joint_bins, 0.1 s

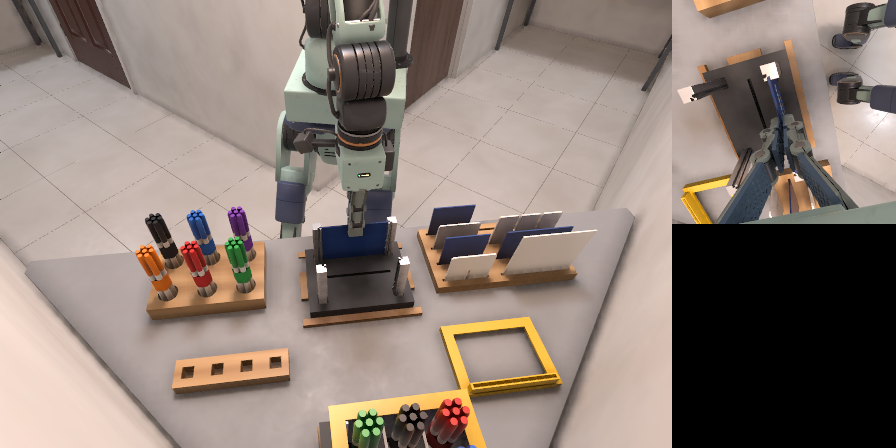R joints -2 21 13 123 -8 36 -84, 414 89 117, 0 0 -100, -97 -25 0, 2. Torso joints 362. Base. Camera 887 119 625, -68 -9 -73, -13 99 0

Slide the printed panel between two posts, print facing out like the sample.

128 128 128 128 128 128 128 31 128 128 128 128
